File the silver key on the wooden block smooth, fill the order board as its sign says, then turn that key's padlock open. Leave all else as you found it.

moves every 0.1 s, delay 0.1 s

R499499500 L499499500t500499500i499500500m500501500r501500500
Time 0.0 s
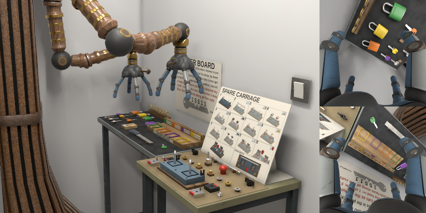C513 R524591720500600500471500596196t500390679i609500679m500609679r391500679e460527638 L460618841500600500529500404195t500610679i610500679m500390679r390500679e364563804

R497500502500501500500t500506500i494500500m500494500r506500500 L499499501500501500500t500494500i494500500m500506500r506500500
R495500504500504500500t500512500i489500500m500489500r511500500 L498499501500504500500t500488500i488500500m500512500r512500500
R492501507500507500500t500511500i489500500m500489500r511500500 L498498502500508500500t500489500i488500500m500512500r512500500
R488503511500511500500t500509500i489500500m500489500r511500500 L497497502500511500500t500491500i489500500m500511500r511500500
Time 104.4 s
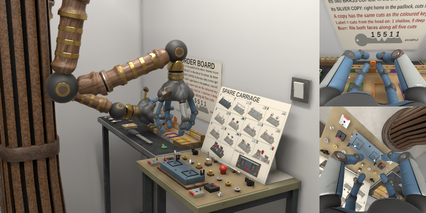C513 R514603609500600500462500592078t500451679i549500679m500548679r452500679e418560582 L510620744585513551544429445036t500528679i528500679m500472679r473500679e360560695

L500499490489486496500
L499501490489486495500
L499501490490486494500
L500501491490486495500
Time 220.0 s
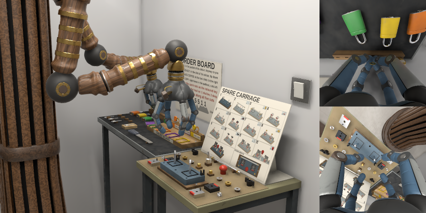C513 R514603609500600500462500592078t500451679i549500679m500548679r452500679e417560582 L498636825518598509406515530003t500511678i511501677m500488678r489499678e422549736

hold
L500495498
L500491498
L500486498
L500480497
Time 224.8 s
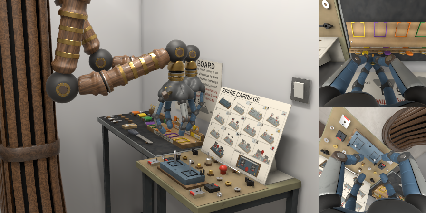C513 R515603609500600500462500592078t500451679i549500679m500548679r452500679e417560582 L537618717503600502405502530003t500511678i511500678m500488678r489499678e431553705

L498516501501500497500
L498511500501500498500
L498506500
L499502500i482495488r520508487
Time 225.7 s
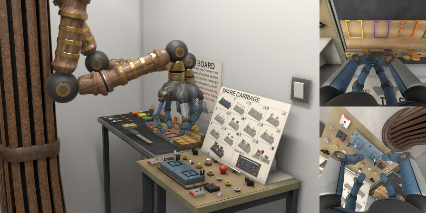C513 R515603609500600500462500592078t500451679i549500679m500548679r452500679e417560582 L537624717507600503405506530003t500511678i511500677m500488678r489499678e428554704

L498509500
L498511501
L498510501
L499506500t500489493i487496492m501515491r515504491
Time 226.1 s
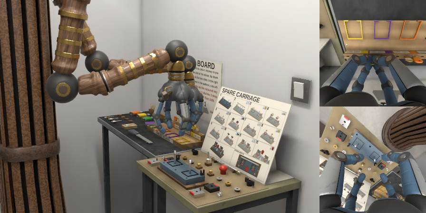C513 R515603609500600500462500592078t500451679i549500679m500548679r452500679e417560582 L537629717507600503405506530003t500511678i511500677m500488677r489499678e429554704

L499503500t500496498i495499497m500505497r505502497
Lt500501500i501500500m500499500r499500500
L498499501t500501500i501500500m500499500
Lt500502500i502500500m500499500r499501500
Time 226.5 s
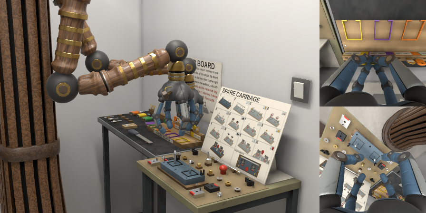C513 R515603609500600500462500592078t500451679i549500679m500548679r452500679e417560582 L537630717507600503405506530006t500512679i513500678m499487678r487499679e429554704

Lt500502499i502500499m500498499r499501499
Lt500506499i505500499m500495499r494501499
Lt500507500i506499500m501493500r493501499
Lt500505501i505499501m501495501r494501500
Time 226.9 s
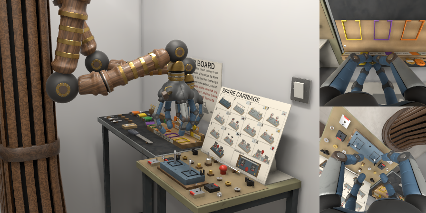C513 R515603609500600500462500592078t500451679i549500679m500548679r452500679e417560582 L537630717507600503405506530013t500517678i516501677m499484677r484499678e428554704

hold
Li501500501m500500501r499500501
Lr500500501
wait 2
L499495500
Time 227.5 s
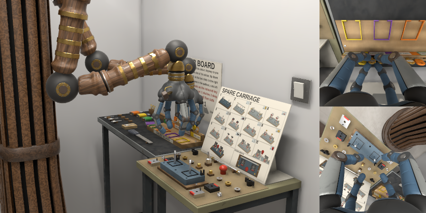C513 R515603609500600500462500592078t500451679i549500679m500548679r452500679e417560582 L537630717507600503405506530020t500520679i520500679m500480679r480500679e428554704

L499490501
L496486506
L493485513t500501500i502500500m500498500r498500500
L490487525500500499500
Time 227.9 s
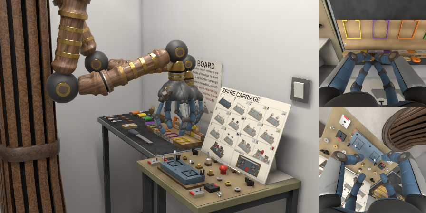C513 R515603609500600500462500592078t500451679i549500679m500548679r452500679e417560582 L536625720507600503405506530021t500520679i520500679m500480679r480500679e427555705

L486491536
L482495543501500499500
L481498547501500499500
L480499550501500499500
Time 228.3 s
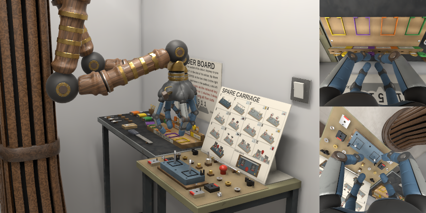C513 R515603609500600500462500592078t500451679i549500679m500548679r452500679e417560582 L529623738509600504405507530023t500521679i522500679m500478679r478500679e422556708

L480499550501500498500
L480500549
L480500549502499499500
L481499549502499499500
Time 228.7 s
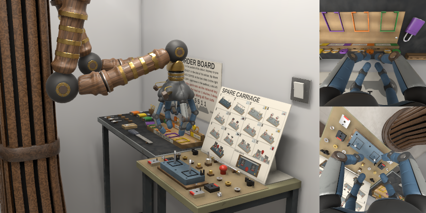C513 R515603609500600500462500592078t500451679i549500679m500548679r452500679e417560582 L521623760511599505405509530023t500521679i522500679m500478679r478500679e419557712

L480499549502500498500
L481499549
L480500549501500499500
L481499549501500499500
